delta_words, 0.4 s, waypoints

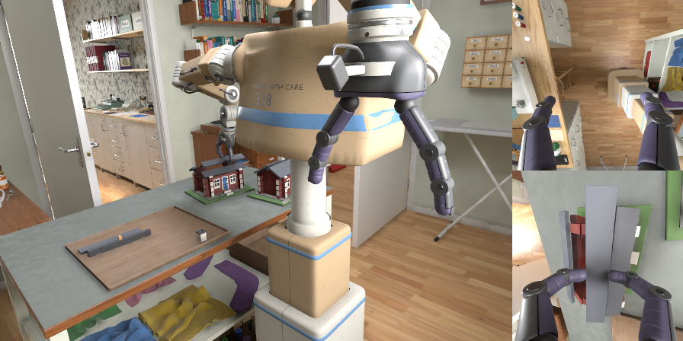R -167 420 1522, -22 93 30, 54 37 -75, 28, tips 0 -22 130, 0 22 131. L 119 137 364, 0 100 0, -71 0 70, 126, tips 0 75 146, 0 -74 147. Base. Camera 575, -2 30 95, 100 5 0

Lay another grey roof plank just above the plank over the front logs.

R left 5 near 2 close 15t500510495i500485493 L right 0 B500500500
